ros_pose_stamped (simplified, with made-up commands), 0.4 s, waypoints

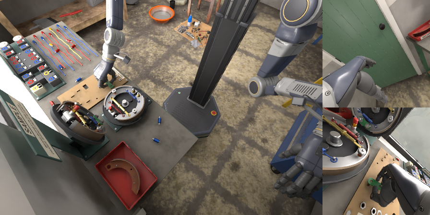R 466 -350 6, 0 0 -100, 99 -13 0, 7, tips 18 30 107, 18 61 108, 7 43 68, -10 40 61, -21 40 56. L 443 404 164, 29 0 -96, -96 0 -29, 96, tips 15 12 123, 21 -106 124, 4 -106 125, -13 -107 122, -28 -104 102. Base. Camera 700 138 640, -40 -27 -88, -59 81 2
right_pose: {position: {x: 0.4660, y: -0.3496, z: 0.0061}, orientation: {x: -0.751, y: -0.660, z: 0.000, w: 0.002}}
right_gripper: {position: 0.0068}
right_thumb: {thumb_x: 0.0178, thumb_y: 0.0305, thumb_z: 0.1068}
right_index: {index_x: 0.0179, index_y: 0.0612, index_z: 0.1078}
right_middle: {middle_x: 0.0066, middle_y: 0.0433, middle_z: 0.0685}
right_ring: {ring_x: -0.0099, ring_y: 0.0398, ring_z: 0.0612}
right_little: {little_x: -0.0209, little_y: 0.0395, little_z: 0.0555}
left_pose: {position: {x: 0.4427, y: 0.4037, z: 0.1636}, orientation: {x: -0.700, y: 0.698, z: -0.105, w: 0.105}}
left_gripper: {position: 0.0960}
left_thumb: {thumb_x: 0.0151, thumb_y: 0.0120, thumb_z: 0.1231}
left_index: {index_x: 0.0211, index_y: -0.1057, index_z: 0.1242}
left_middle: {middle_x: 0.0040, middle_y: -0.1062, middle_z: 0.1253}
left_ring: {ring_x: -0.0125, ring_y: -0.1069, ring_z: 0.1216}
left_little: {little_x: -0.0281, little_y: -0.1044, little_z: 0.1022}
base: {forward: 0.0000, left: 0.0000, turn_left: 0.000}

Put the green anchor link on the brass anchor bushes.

right_pose: {position: {x: 0.4650, y: -0.3433, z: 0.0446}, orientation: {x: -0.751, y: -0.660, z: 0.000, w: 0.002}}
right_gripper: {position: 0.0000}
right_thumb: {thumb_x: 0.0175, thumb_y: 0.0330, thumb_z: 0.1049}
right_index: {index_x: 0.0186, index_y: 0.0563, index_z: 0.1057}
right_middle: {middle_x: 0.0066, middle_y: 0.0433, middle_z: 0.0650}
right_ring: {ring_x: -0.0099, ring_y: 0.0403, ring_z: 0.0577}
right_little: {little_x: -0.0212, little_y: 0.0406, little_z: 0.0522}
left_pose: {position: {x: 0.4425, y: 0.4039, z: 0.1637}, orientation: {x: -0.700, y: 0.698, z: -0.105, w: 0.105}}
